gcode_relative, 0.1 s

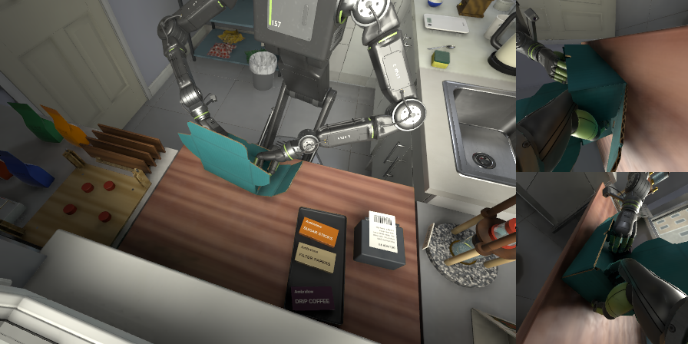R 441 -95 35, 37 10 -92, -4 100 9, 36, tips 15 23 124, 21 74 125, 4 74 125, -12 71 122, -28 73 109. L 458 105 24, 77 -1 -64, 5 100 4, 0, tips 15 -39 123, 22 -52 126, 6 -49 125, -12 -46 120, -28 -49 109. Base. Camera 851 352 770, -47 -30 -83, -53 85 -1

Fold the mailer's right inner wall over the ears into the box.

T1 G91 G1 X1.3 Y-1.0 Z-2.2 A-1.2 B-0.6 C0.0 S24.0
T1 M100 (thumb) 0.5 1.5 -0.1
T1 M100 (index) 0.0 -1.3 0.0
T1 M100 (middle) 0.0 -1.5 0.0
T1 M100 (ring) 0.0 -1.4 0.0
T1 M100 (little) 0.0 -1.1 0.0
